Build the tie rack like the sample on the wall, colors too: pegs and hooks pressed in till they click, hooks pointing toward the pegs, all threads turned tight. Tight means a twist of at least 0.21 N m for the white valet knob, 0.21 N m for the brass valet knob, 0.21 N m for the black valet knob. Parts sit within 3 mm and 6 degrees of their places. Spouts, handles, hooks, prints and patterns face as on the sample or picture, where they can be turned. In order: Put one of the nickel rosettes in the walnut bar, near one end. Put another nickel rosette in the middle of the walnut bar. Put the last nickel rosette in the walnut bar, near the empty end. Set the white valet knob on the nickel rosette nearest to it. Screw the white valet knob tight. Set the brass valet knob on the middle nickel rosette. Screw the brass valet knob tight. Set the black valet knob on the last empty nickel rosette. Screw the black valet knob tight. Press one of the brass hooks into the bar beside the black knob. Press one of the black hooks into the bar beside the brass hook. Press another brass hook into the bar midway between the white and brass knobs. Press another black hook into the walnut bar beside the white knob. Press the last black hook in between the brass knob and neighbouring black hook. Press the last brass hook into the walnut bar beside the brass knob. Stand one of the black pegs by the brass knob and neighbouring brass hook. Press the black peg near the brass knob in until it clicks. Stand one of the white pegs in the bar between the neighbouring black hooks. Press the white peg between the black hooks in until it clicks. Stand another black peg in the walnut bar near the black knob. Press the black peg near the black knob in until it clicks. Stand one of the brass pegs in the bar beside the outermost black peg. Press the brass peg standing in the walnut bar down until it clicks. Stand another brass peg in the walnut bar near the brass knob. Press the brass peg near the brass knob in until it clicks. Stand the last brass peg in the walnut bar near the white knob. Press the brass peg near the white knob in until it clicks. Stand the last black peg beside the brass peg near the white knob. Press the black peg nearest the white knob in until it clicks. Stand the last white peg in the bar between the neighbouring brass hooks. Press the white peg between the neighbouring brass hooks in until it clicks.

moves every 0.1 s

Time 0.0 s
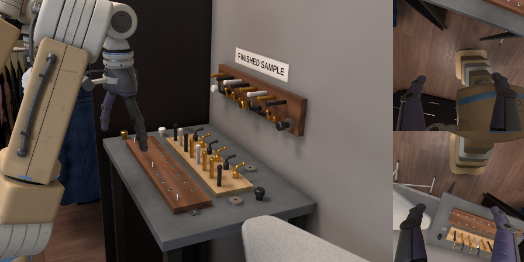C521 R460580452500600500432500573126t500426646i500574647e456516394 L400581504500600500568500427126t500575646i500426647e344517507

R499499499 L499499499
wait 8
Lt500499500i500501500
Lt500488500i500512500
hold
Lt500489500i500511500e500499497
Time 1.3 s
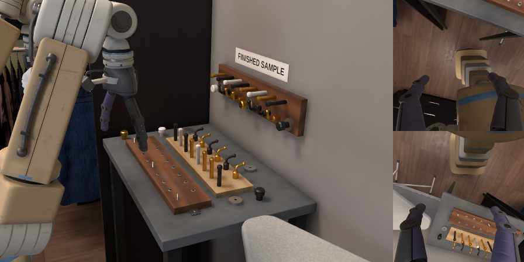C521 R460580452500600500432500573126t500426646i500574647e455516395 L400581504500600500568500427113t500565646i500436647e344517507

Lt500493500i500510500
L500499498t500494500i500511500
Lt500495500i500511500
Lt500494500i500511500
Lt500493499i500511496
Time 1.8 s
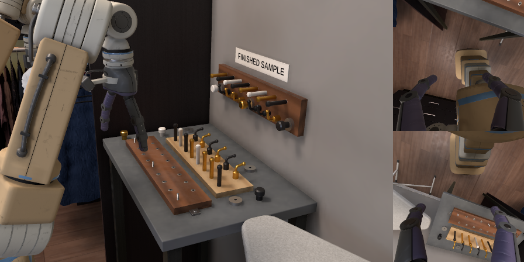C521 R460580452500600500432500573126t500426646i500574647e455516395 L400581504500600500568500427088t500555646i500450647e343517506

L499499499t500493499i500511492
Lt500492500i500512486
Lt500492497i500511487
Lt500492494i500504493
Lt500492491i500503496
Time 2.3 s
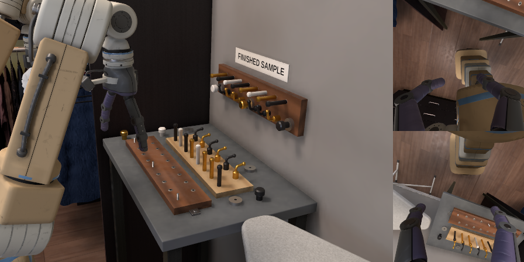C521 R460580452500600500432500573126t500426646i500574647e455516395 L400581504500600500568500427058t500542643i500468632e343517507

Lt500490489
Lt500489493i500505498
Lt500484497i500519492
Lt500502500i500499500
Lt500503496
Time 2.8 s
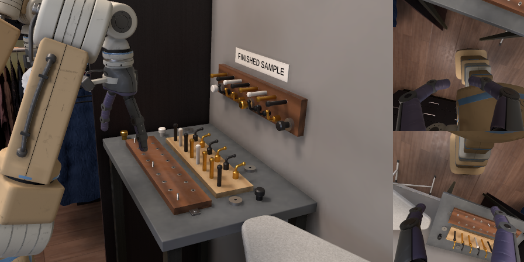C521 R460580452500600500432500573126t500426646i500574647e455516395 L400581504500600500568500427030t500526634i500479627e343517507

Lt500506497
hold
Lt500500499
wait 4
L499498498
hold
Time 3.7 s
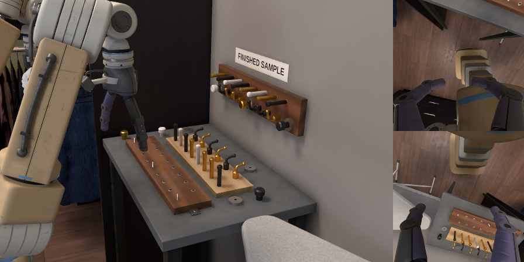C521 R460580452500600500432500573126t500426646i500574647e455516395 L400581504500600500568500427046t500532630i500469630e343517507

L499498498
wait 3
B500501496
B499502489
B498504481
B497505473
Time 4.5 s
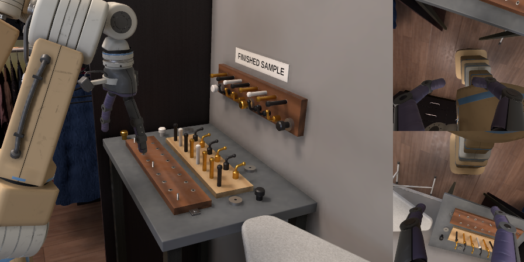C521 R460580450500600500434500575126t500426646i500574647e454516393 L402581503500600500566500425046t500532630i500469630e345516508

B497507466
B497508459
R500499499 B496510453
B496511447
B495512442
